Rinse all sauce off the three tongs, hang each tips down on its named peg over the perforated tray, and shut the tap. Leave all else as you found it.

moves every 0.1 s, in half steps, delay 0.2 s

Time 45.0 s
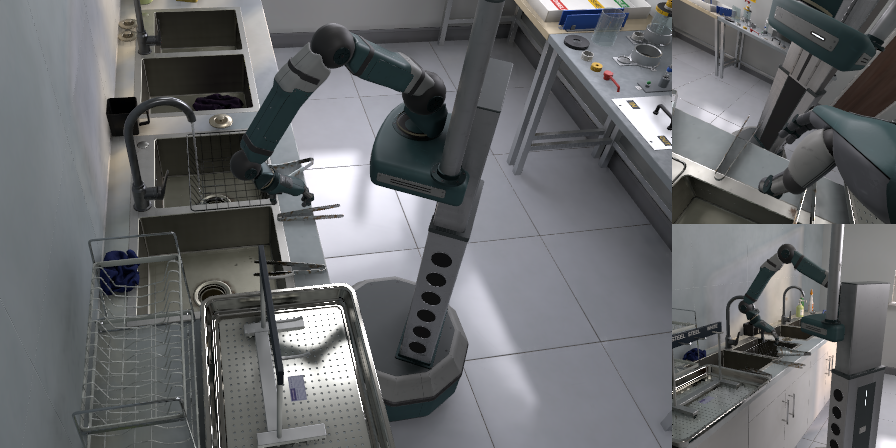C545 R489806572498596529600500508067t515506624i524587626m506587625e512687574

R499498502 B500500441
B500500436
R499500502 B500500431
B500500427
B500500423
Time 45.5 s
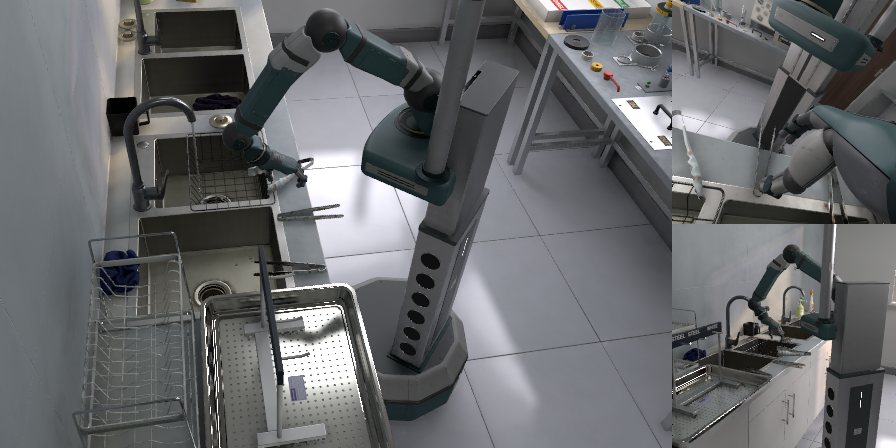C545 R485806594504596529599500486067t515506624i524587626m506587625e509687590

B500500421
B500500419
B500500418
B500500418
B500500419
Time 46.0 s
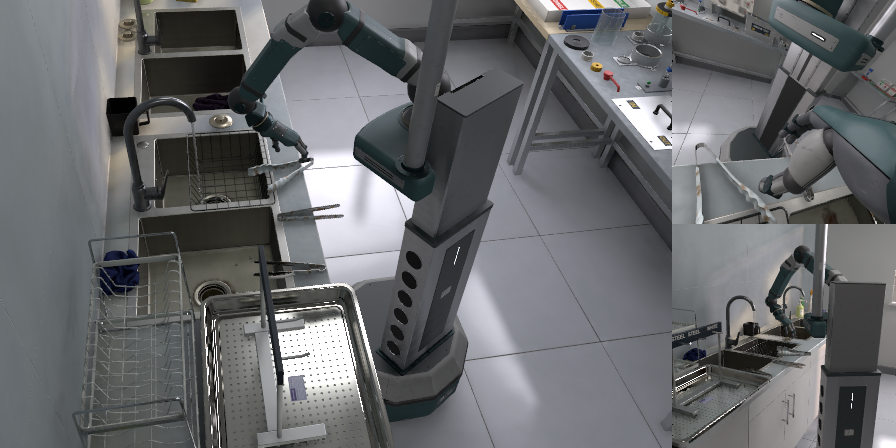C545 R488806626512596526590500457067t515506624i524587626m506587625e509687614

B500500421
R502500499 B500500424
B500500428
B500500432
B500500437
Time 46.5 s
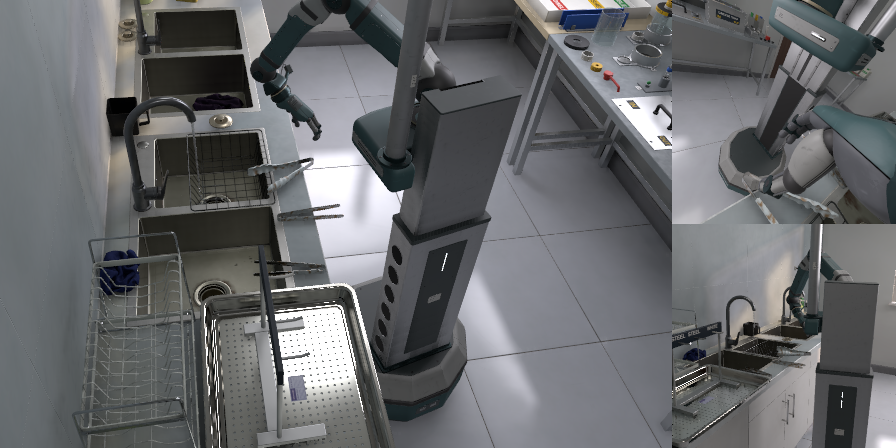C545 R499806652519596522575500434067t515506624i524587626m506587625e517687638

B500500442
B500500449
B500500457
B500500464
R499500498 B500500472
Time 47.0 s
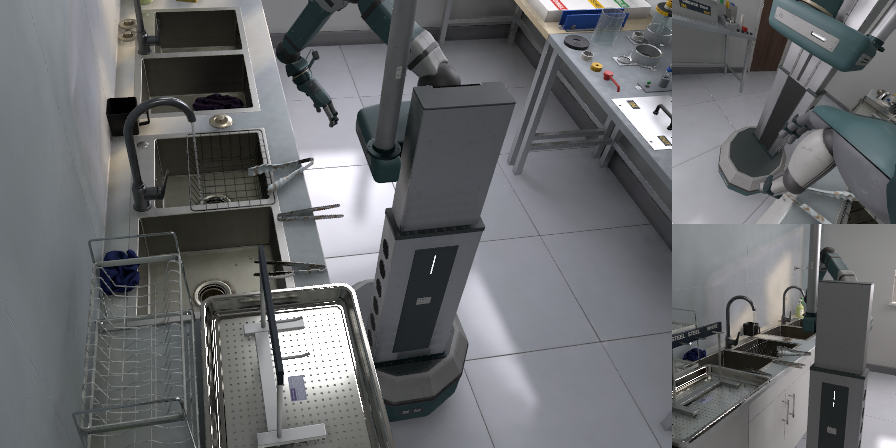C545 R515806673524596516556500417067t515506624i524587626m506587625e528687654

B500500480
B500500488
R499498498 B499500495
B494500500
B484500502
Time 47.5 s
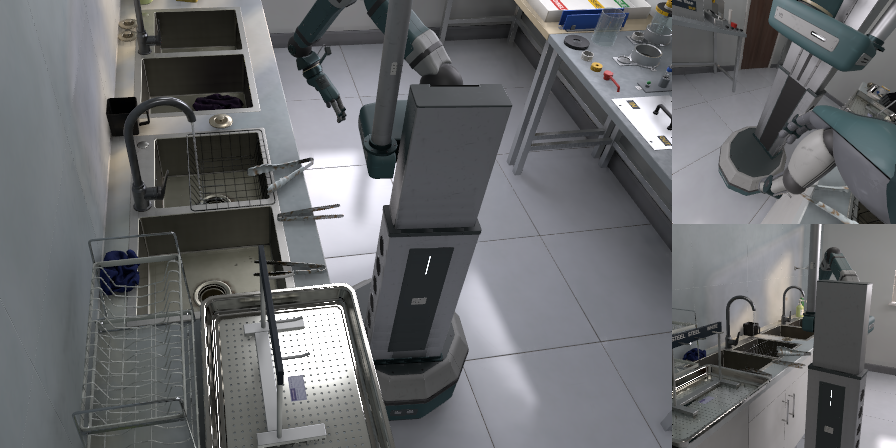C545 R521806679525596515550500413067t515506624i524587626m506587625e533687660

B474500502
B464500503
B456500503
B449500503
R500500497 B443500504
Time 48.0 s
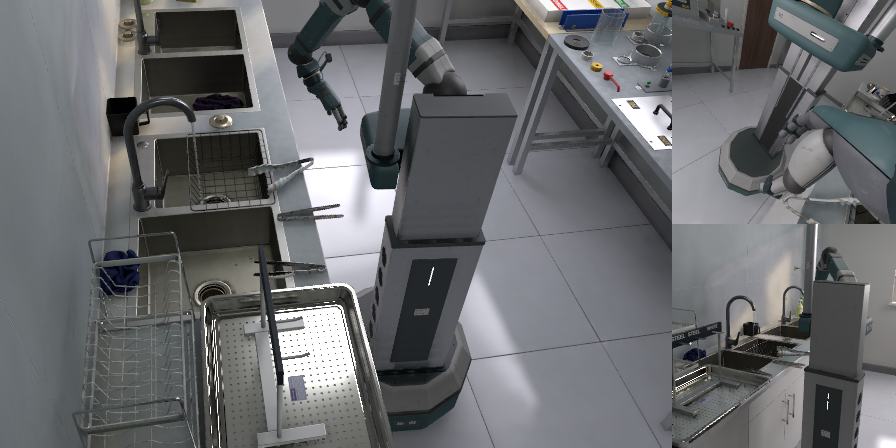C545 R522806668525596515550500413067t515506624i524587626m506587625e534687649

B438500504
B435500504
B433500505
B433499505
B434499504
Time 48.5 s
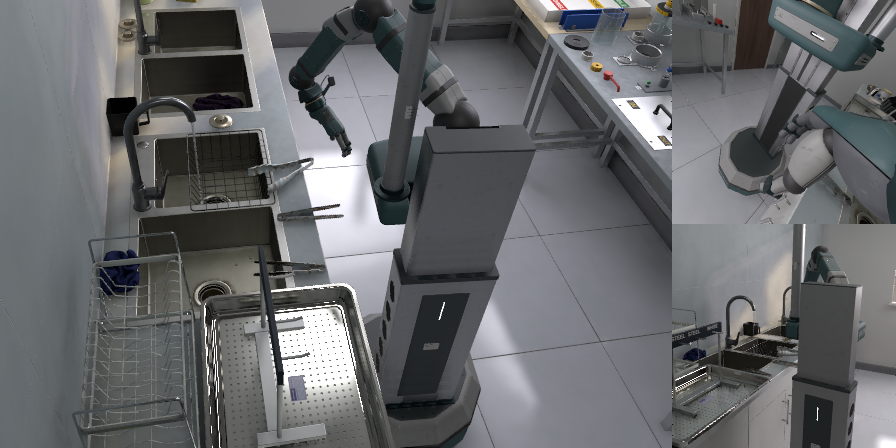C545 R525806632525596515551500414067t515506624i524587626m506587625e537687616

B436500502
B440500502
B446500503
B453500503
B461500502
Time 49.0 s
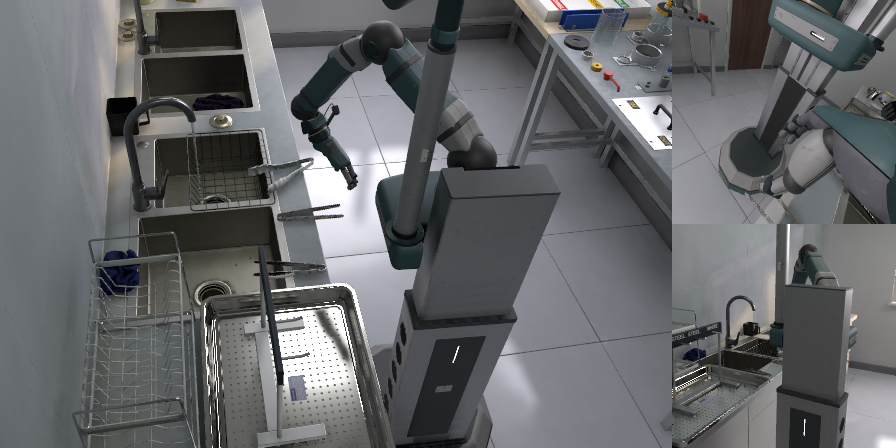C545 R528806596525596516553500415067t515506624i524587626m506587625e541687580

B470500502
B479500502
B489500501
hold
hold
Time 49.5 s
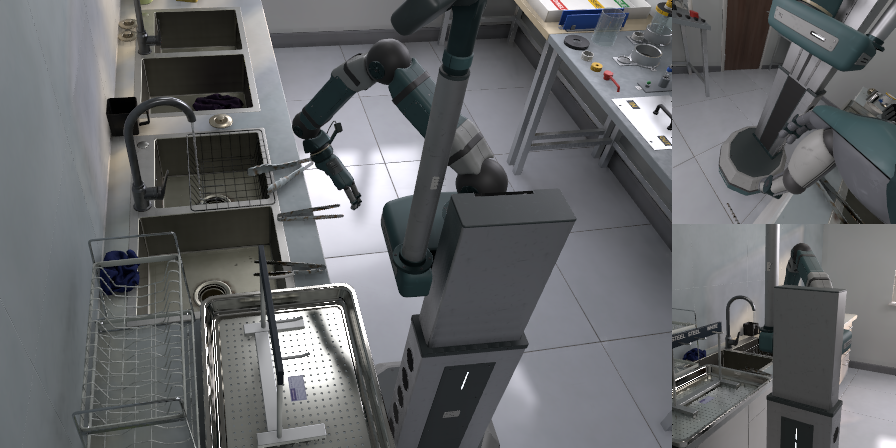C545 R530806579525596516553500415067t515506624i524587626m506587625e543687560

B500500500
hold
hold
R500500500
hold
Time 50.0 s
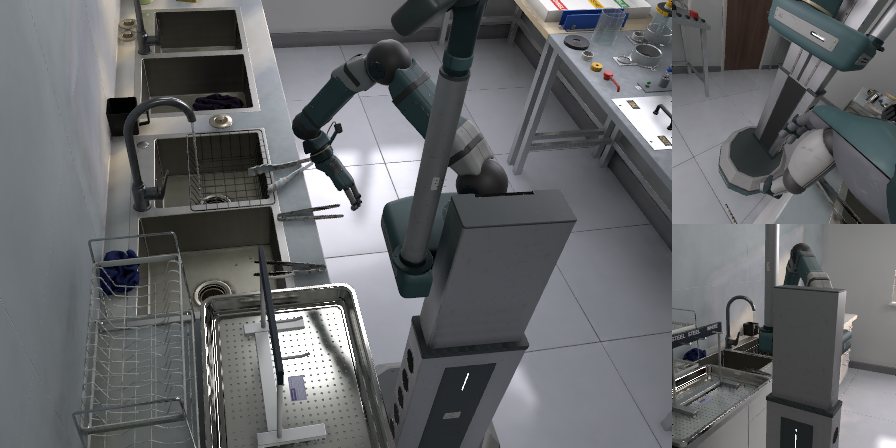C545 R530806578525596516553500415067t515506624i524587626m506587625e543687559

hold
hold
hold
hold
hold
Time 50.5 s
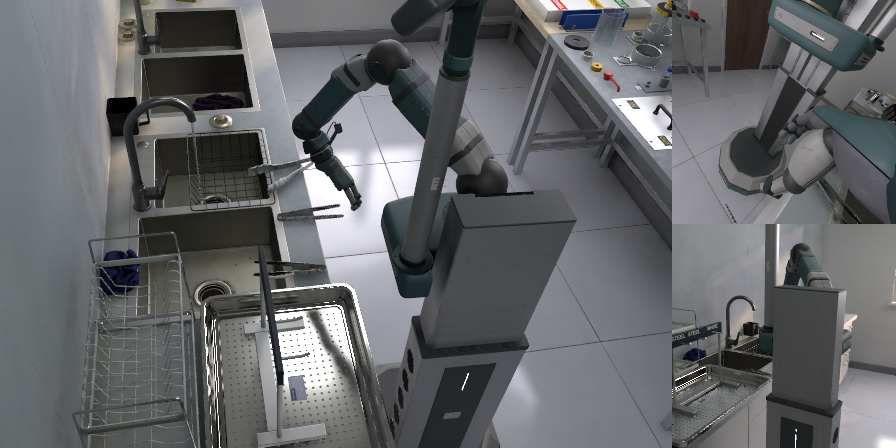C545 R530806578525596516553500415067t515506624i524587626m506587625e543687559

hold
hold
hold
hold
hold
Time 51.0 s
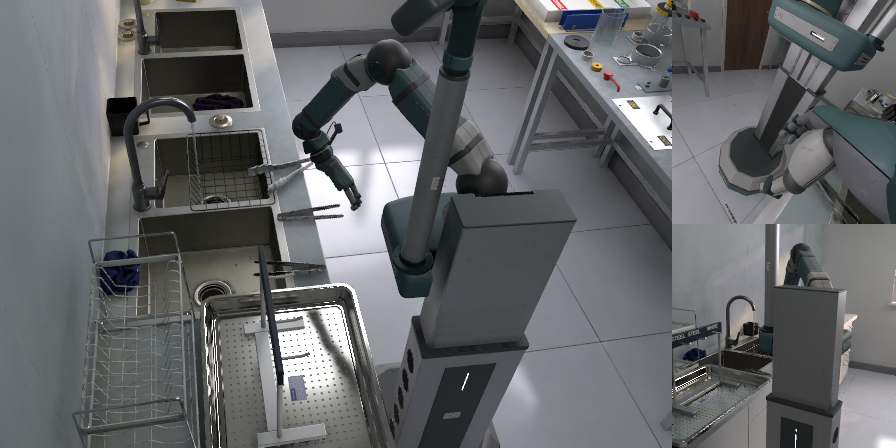C545 R530806578525596516553500415067t515506624i524587626m506587625e543687559

hold
R478516515
R455532533
R437546546
R426554551
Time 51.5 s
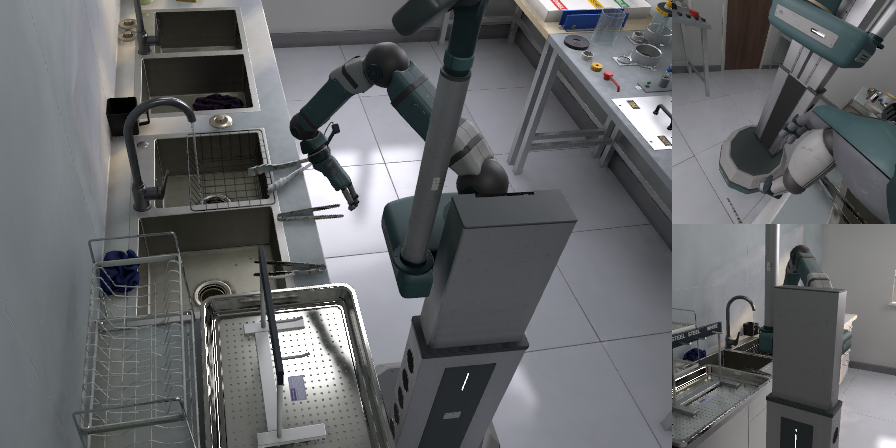C545 R527808580525596516553500415067t515506624i524587626m506587625e542689560

R420556551500498500500
R423554548
R437546540
R456532528
R477516513
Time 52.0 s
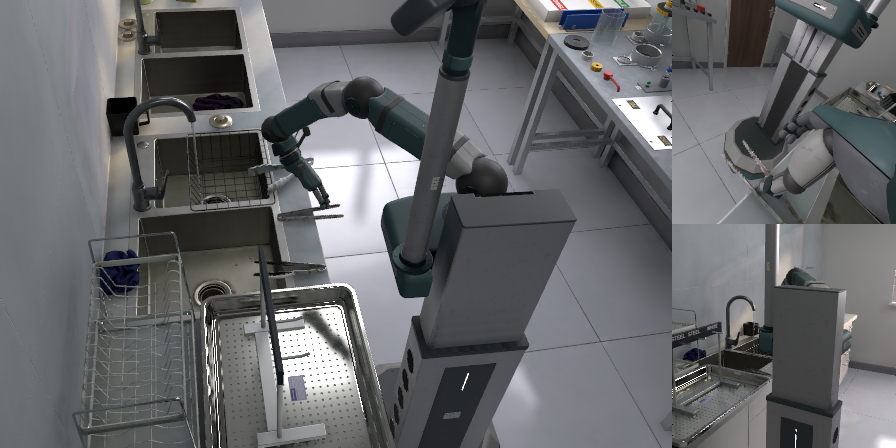C545 R507822594526595515554499416067t515506624i524587626m506587625e533716566

hold
R497500500
hold
hold
hold
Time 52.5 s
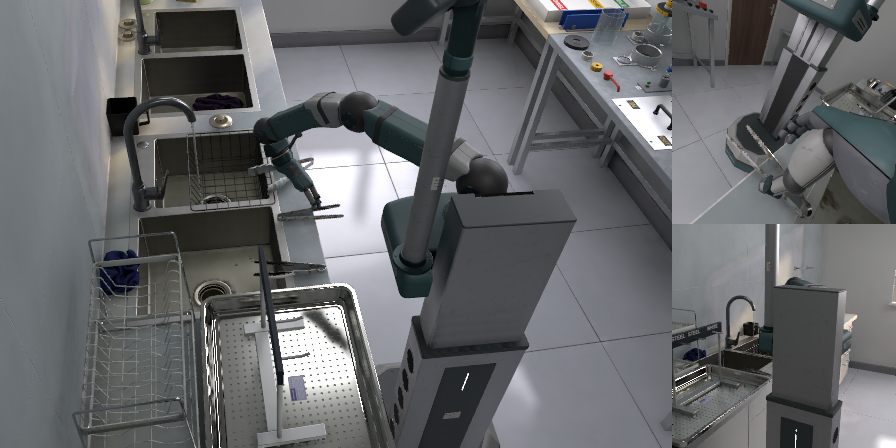C545 R503825596525595516554500416067t515506624i524587626m506587625e531727567

hold
hold
hold
hold
hold
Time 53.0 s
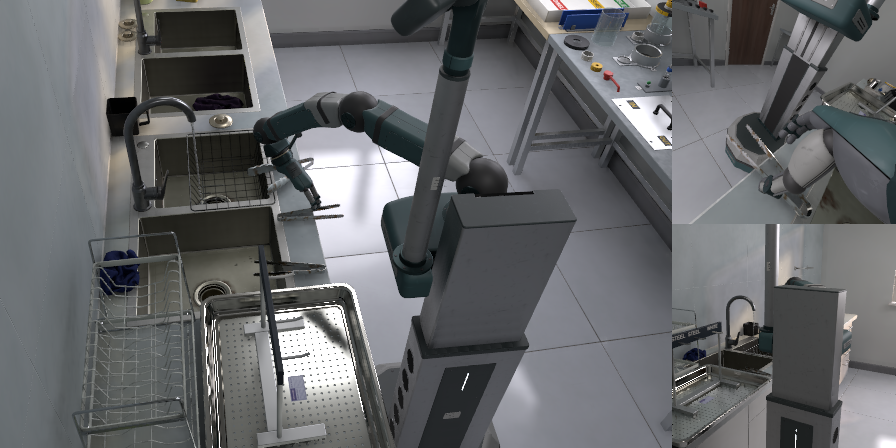C545 R503825596525596516554500416067t515506624i524587626m506587625e531726567

hold
hold
hold
hold
R499514498
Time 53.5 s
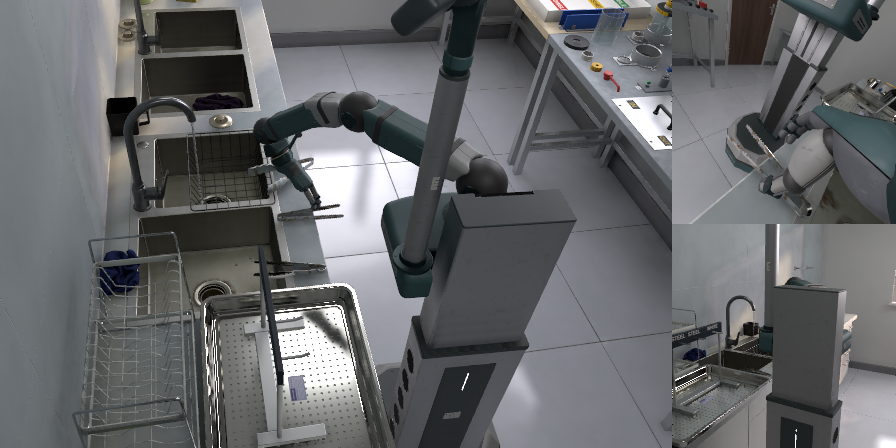C545 R503825596525596516554500416067t515506624i524587626m506587625e531726567

R498530497500498503500
R499542496
R498544497
R499540498500500500500
R499534498
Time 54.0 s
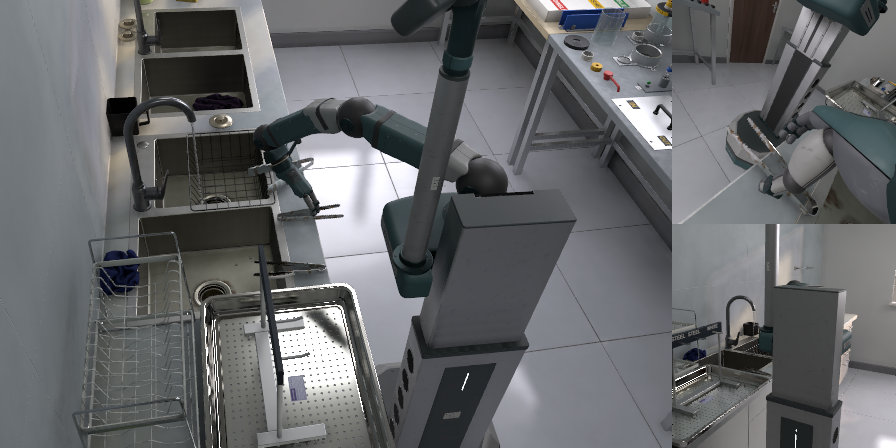C545 R502832596524596516555500416067t515506624i524587626m506587625e530731567

R500526500
R500520500
R500512500
hold
hold
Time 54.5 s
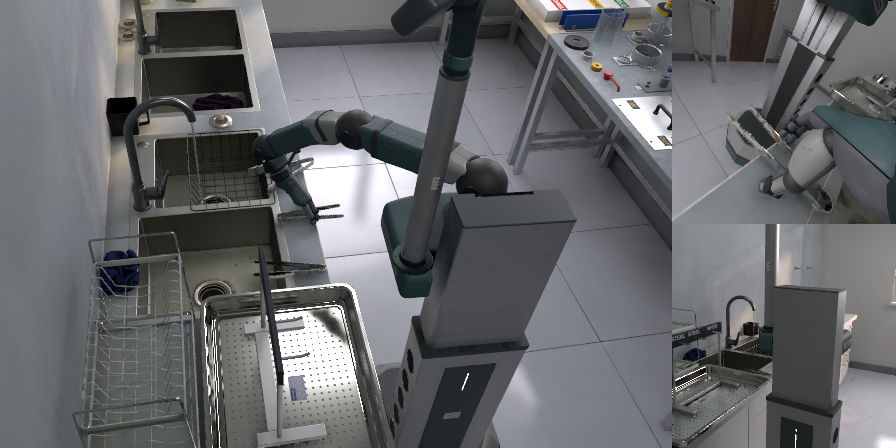C545 R502839596524596516555500417067t515506624i524587626m506587625e530740567

hold
hold
hold
Rt500508500i500494500m500493501
Rt500513500i500489500m500488501
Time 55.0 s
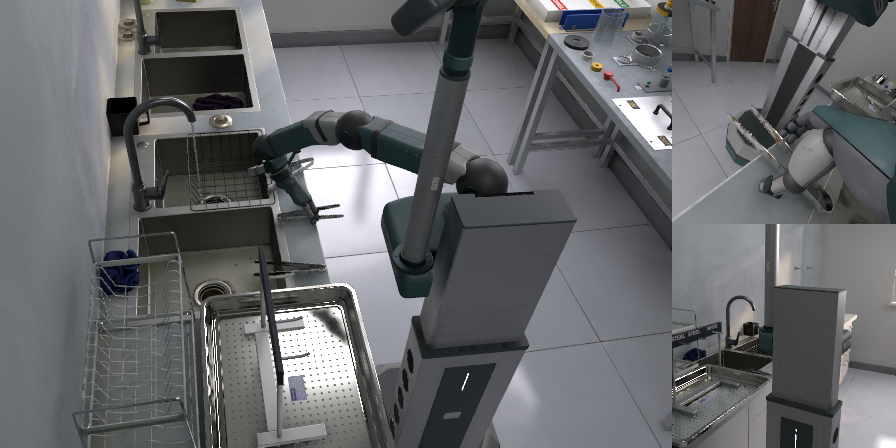C545 R502840596524596516555500417067t515506624i524587626m506588625e530740567

Rt500512500i500489500
Rt500511500i500488500m500488500
Rt500509500i500487500m500488500
R496504498501500502500t500502500i500493500m500487500
Rt500495500i500503500m500487500
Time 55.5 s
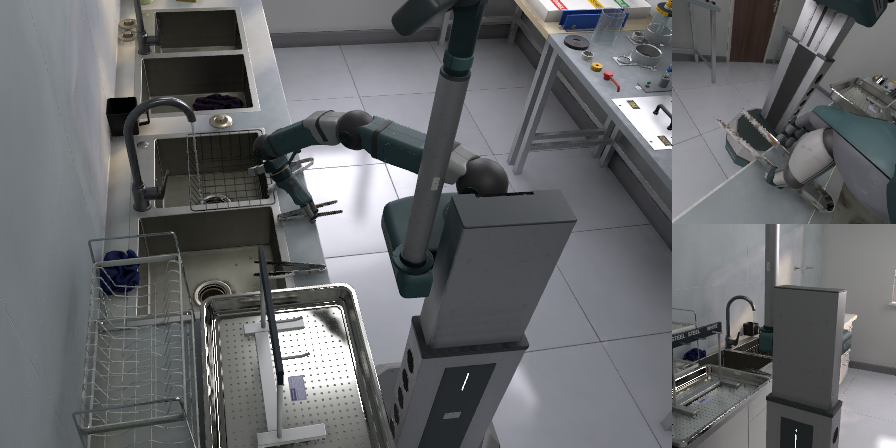C545 R502839596524596516555499417040t515520625i524573626m507578626e530740567

Rt501507499i499495499m499498499
Rt502523494i498486496m499498498
Rt503536487i498480494m499492495
Rt503530488i498484495m499488495
R500500500t502517494i498485496m499489497
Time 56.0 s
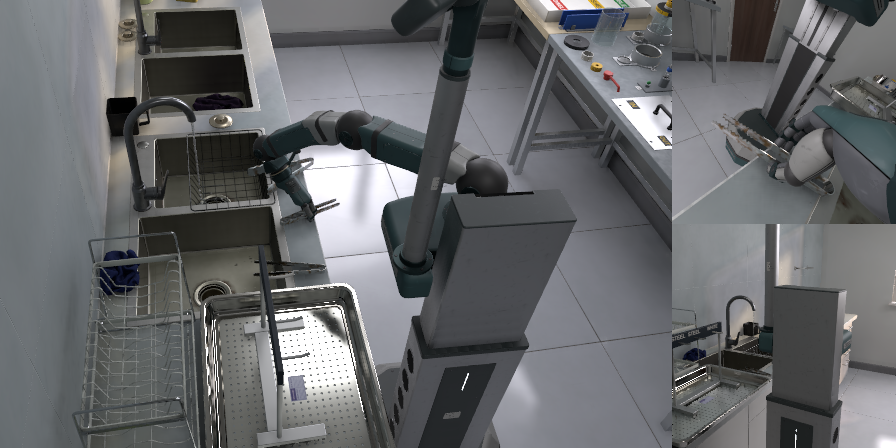C545 R502840596524596516555500417017t516533622i523562624m506568624e530740567

Rt502509497i498487496m500493498
Rt503510497i499488496
Rt503515495i499488496m500492498
Rt503514496m499493499
Rt502514496i498489497
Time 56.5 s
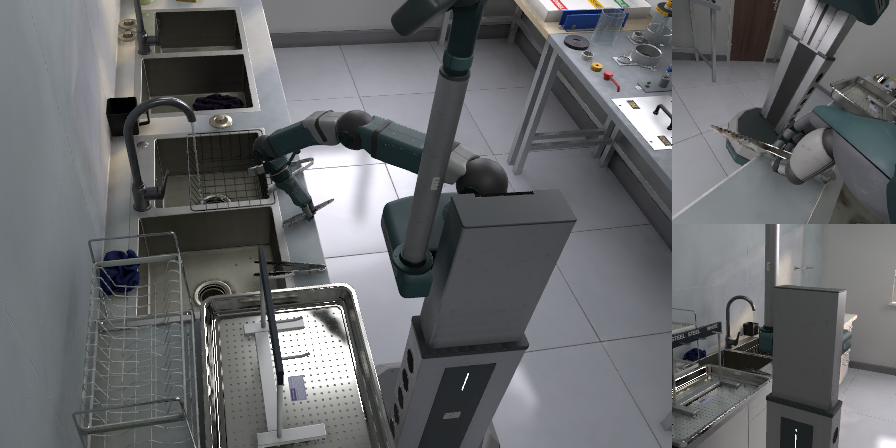C545 R502840596524596516555500417011t515535622i524560624m506563623e530740567

Ri498490497
Rt502511497i498492498m500496498
Rt502510497i499493498m500497498
R500496500t502508498m500497499
R500474500t501502500i500496499m501500500
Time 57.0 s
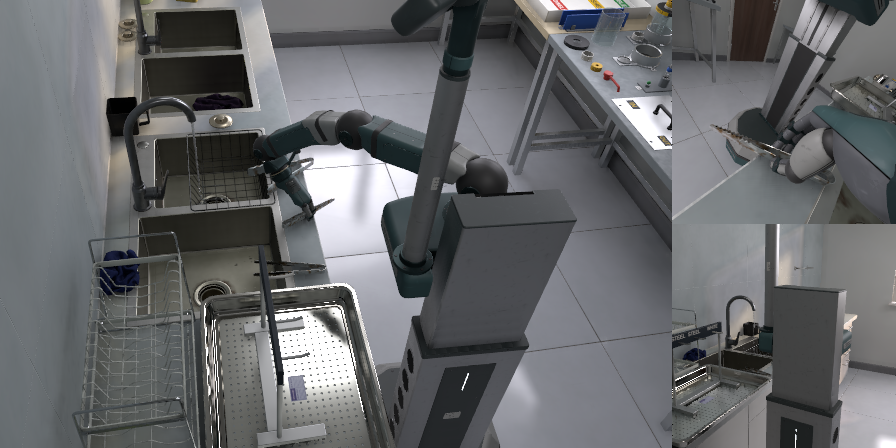C545 R502840595524596516555500417012t515534623i523559625m506562624e530740567

R500448500t501501500i499497499m500501500
R500426500t501501500i499498499
R501416502503504500500t501503499i499497499m500499500
R500418510516516500500t501502500i500497500m500499501
R501430520528530503500
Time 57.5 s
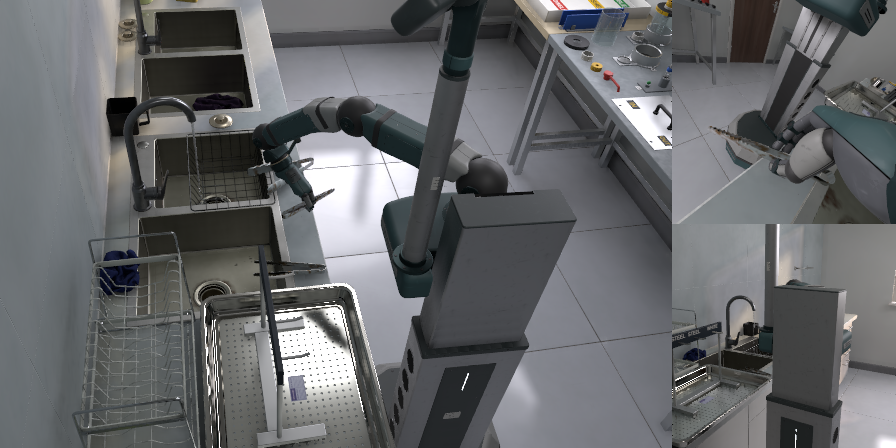C545 R502827596524596517555501417014t515532624i524559625m506563624e530730567

R499462531539546507500t501503499m500499500
R500490538546556509500t501504499m500498499
R501502543546562512500t501503499
R501504543542564515500
R504504543538566516500t501502500m500499500
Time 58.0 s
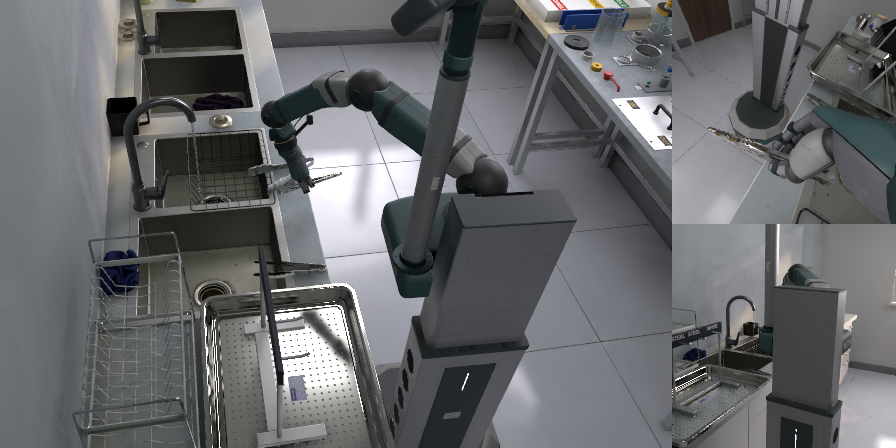C545 R502816604529588537519532407014t515531624i524559626m506562624e535711567

R502502544535566518500t501502500
R503502546532568521500t501502500m500500501
R505502545530568522500i500498499
R506500546527568524500t501502500
R508500545524568527500
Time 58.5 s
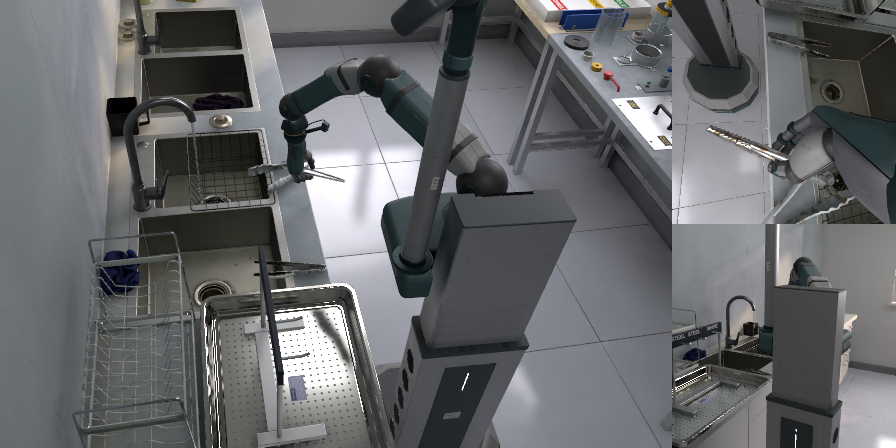C545 R503817616542580543457559432016t515530625i524559626m506563625e541702569

R509500547521570529500
R511500545519570531500
R512500547517568535500
R513500546516566536500
R515498544513564538500
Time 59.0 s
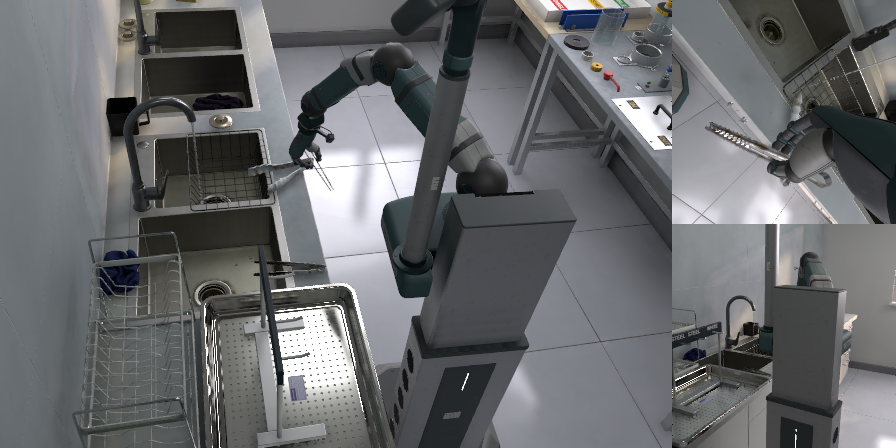C545 R505817628545584530414550489017t515529625i525559626m506563626e548696573

R516500546512564541500
R519500546512564544500m500500499
R522500547509562547500
R525500547509560549500
R525502547508556552500
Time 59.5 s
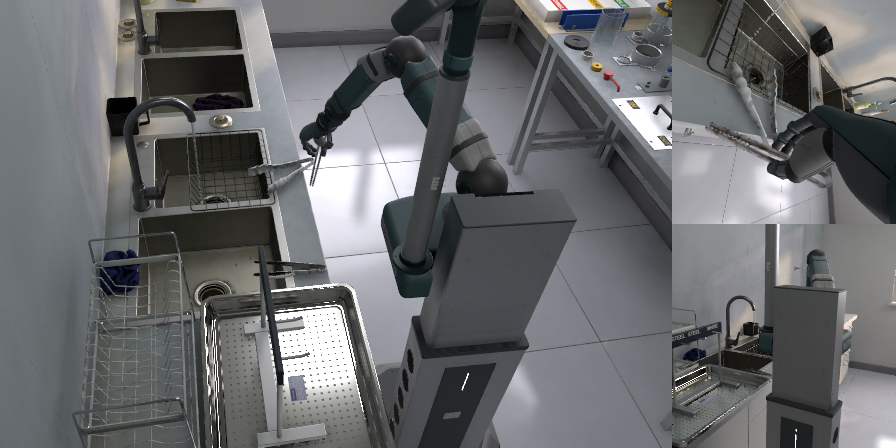C545 R509817641524595518413513548017t515529625i525559626m506563625e555693576

R525502544508554555500
R527502543508550555500
R526502538506540549500
R521504529506530539500
R512502516503516523500
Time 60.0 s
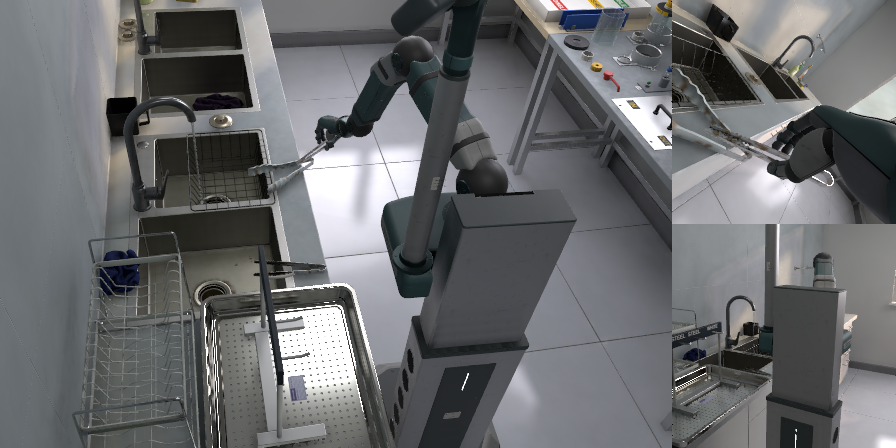C545 R514818653485596522452474584017t515529625i525559626m506563625e560697582

hold
hold
hold
hold
hold
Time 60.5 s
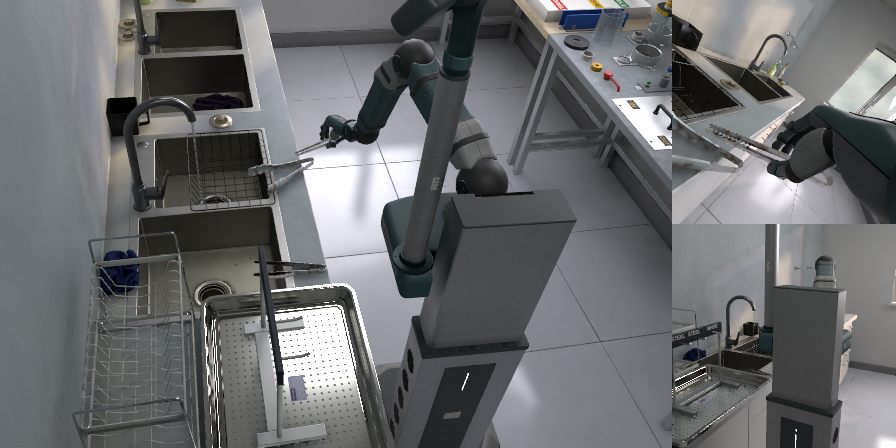C545 R515818656474593525466466588017t515529625i525559626m506563625e562700585

hold
hold
hold
hold
hold
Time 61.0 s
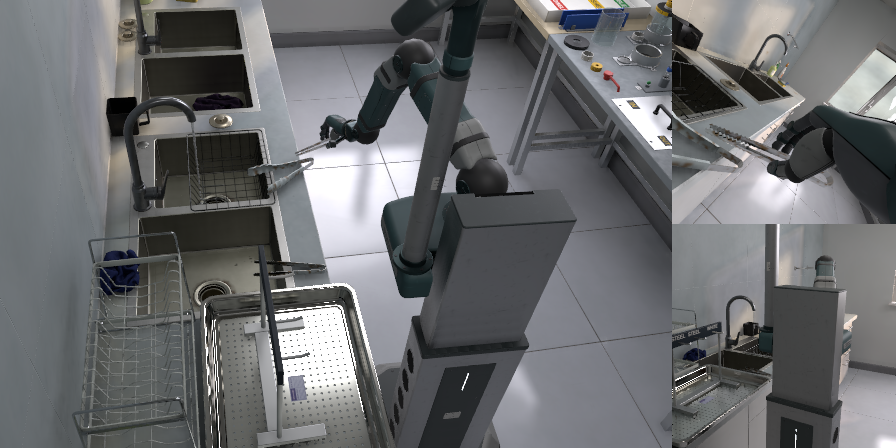C545 R516818656474593525465467588017t515529625i525559626m506563625e562700585

hold
hold
hold
hold
hold
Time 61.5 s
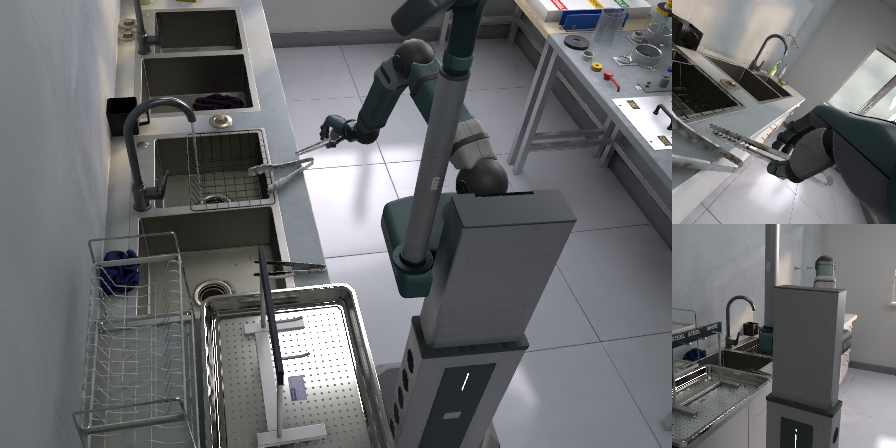C545 R516818656474593525465467588017t515529625i525559626m506563625e562700585

hold
hold
hold
hold
hold
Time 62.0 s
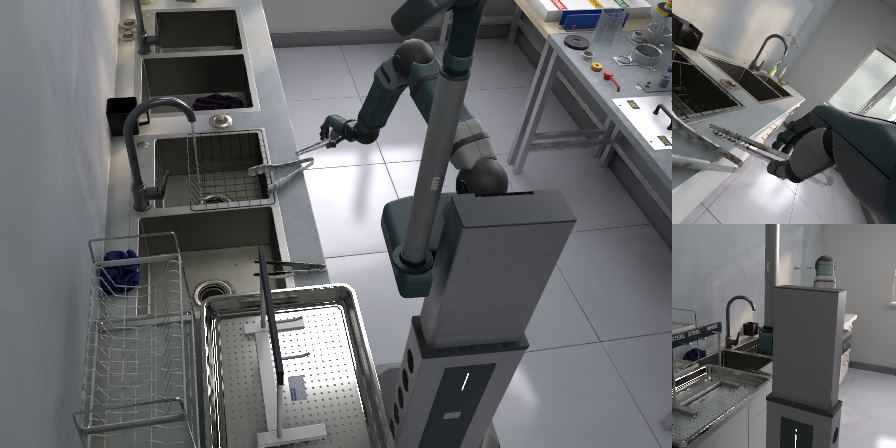C545 R516818656474593525465467588017t515529625i525559626m506563625e562700585

hold
hold
hold
hold
hold
